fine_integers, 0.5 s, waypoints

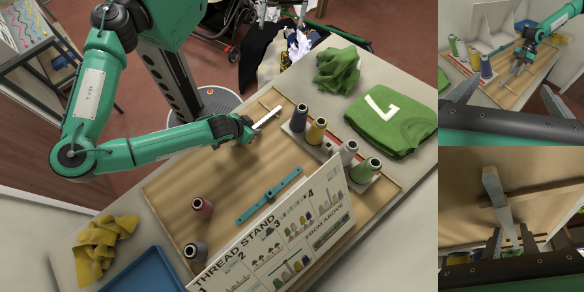R 499 -219 28, 23 60 -76, -93 37 2, 33. L 471 40 253, 22 -88 -41, -97 -21 -7, 110. Camera 704 -587 769, -35 30 -89, 86 49 -17
49869,-21883,2772,-14043,20918,5335,3269,47088,3998,25328,16908,-14229,11555,11000

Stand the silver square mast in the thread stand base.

49851,-21869,2771,-14045,20923,5338,0,47122,4013,25302,16900,-14227,11568,11000
